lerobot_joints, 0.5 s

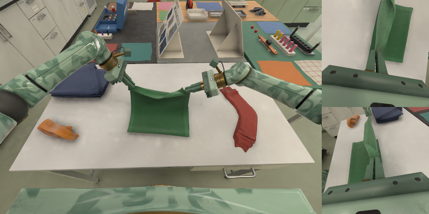R joints 64 44 -76 79 -65 59 -98, 524 -123 976, 7 86 -50, 100 -6 3, 3. L joints 66 33 -61 80 114 -95 -28, 540 133 992, 1 -46 -89, -100 8 -5, 4. Torso joints 388. Base. Head 0 55. Camera 122 0 1414, 57 0 -82, 0 -100 0
{"right_j1.pos": 64.0, "right_j2.pos": 44.2, "right_j3.pos": -76.2, "right_j4.pos": 79.4, "right_j5.pos": -65.1, "right_j6.pos": 58.5, "right_j7.pos": -97.9, "right_grip.pos": 2, "left_j1.pos": 66.4, "left_j2.pos": 33.1, "left_j3.pos": -60.7, "left_j4.pos": 80.4, "left_j5.pos": 114.3, "left_j6.pos": -95.5, "left_j7.pos": -27.5, "left_grip.pos": 4, "t1.pos": 388.4, "forward.pos": 0.0, "left.pos": 0.0, "turn_left.pos": 0.0, "pan.pos": 0.1, "tilt.pos": 54.9}

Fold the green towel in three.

{"right_j1.pos": 63.4, "right_j2.pos": 39.1, "right_j3.pos": -75.8, "right_j4.pos": 69.0, "right_j5.pos": -64.6, "right_j6.pos": 61.9, "right_j7.pos": -104.9, "right_grip.pos": 0, "left_j1.pos": 65.5, "left_j2.pos": 29.1, "left_j3.pos": -59.9, "left_j4.pos": 72.1, "left_j5.pos": 111.0, "left_j6.pos": -93.2, "left_j7.pos": -34.2, "left_grip.pos": 0, "t1.pos": 388.5, "forward.pos": 0.0, "left.pos": -0.1, "turn_left.pos": 0.0, "pan.pos": 0.1, "tilt.pos": 54.8}
